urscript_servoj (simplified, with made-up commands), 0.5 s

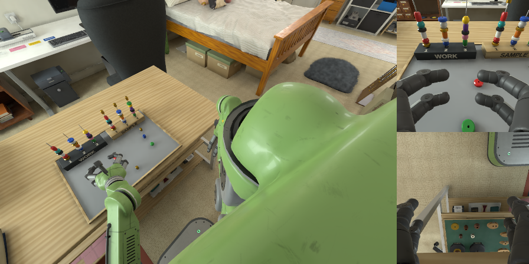R joints 51 -34 69 78 119 149 -21, 286 -449 -5, 0 0 -100, 1 100 0, 126, tips 18 -74 147, 18 74 147, -18 74 147, -18 -74 147. L joints -39 -25 38 98 123 66 -69, 540 -10 82, 91 -7 -41, -8 -100 -1, 36, tips 18 26 131, 18 -26 131, -18 -26 130, -18 26 130. Torso joints 631. Base. Camera 81 -55 669, 40 -44 -81, -74 -68 0
right: servoj([0.8850, -0.6011, 1.2058, 1.3681, 2.0746, 2.6026, -0.3718])
right: rq_move(0)
right: set_thumb([0.018, -0.074, 0.147])
right: set_index([0.018, 0.074, 0.147])
right: set_middle([-0.018, 0.074, 0.147])
right: set_ring([-0.018, -0.074, 0.147])
left: servoj([-0.6856, -0.4364, 0.6579, 1.7181, 2.1497, 1.1577, -1.1998])
left: rq_move(183)
left: set_thumb([0.018, 0.026, 0.131])
left: set_index([0.018, -0.026, 0.131])
left: set_middle([-0.018, -0.026, 0.130])
left: set_ring([-0.018, 0.026, 0.130])
set_torso([0.631])
set_base([0.000, 0.000, 0.0000])

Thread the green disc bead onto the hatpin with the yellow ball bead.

right: servoj([0.8855, -0.6018, 1.2056, 1.3695, 2.0754, 2.6022, -0.3719])
left: servoj([-0.7592, -0.4712, 0.6036, 1.7242, 2.0708, 1.1284, -1.0699])
left: set_thumb([0.018, 0.025, 0.131])
set_base([0.000, 0.000, -0.0001])
